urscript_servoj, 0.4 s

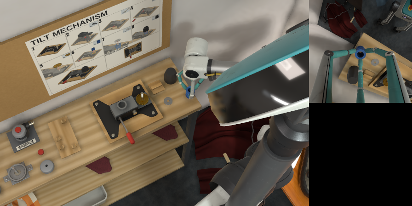R joints 50 65 -69 106 69 -79 -40, 505 -394 55, 0 0 -100, 18 98 0, 32, tips 0 -23 199, 19 11 199, -20 11 199. Torso joints 433. Base. Camera -82 255 1610, 36 -28 -89, -62 -79 0
servoj([0.8689, 1.1330, -1.2049, 1.8517, 1.2061, -1.3774, -0.6938])
rq_move(208)
set_thumb([0.000, -0.023, 0.199])
set_index([0.019, 0.011, 0.199])
set_middle([-0.020, 0.011, 0.199])
set_torso([0.433])
set_base([0.000, 0.000, 0.0000])

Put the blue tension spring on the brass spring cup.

servoj([0.9699, 1.0015, -1.1812, 1.8538, 1.2230, -1.5300, -0.5987])
rq_move(230)
set_thumb([0.000, -0.013, 0.196])
set_index([0.007, 0.003, 0.195])
set_middle([-0.008, 0.004, 0.195])
